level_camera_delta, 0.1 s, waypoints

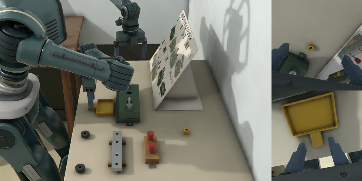R -176 832 1295, 0 100 0, 3 0 -100, 46. L -24 747 1499, -1 100 1, 93 0 37, 110. Base. Camera 1673, 0 52 85, 100 0 0

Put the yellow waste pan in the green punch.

R497519500500501500500 L500500500499498500500 B501500500
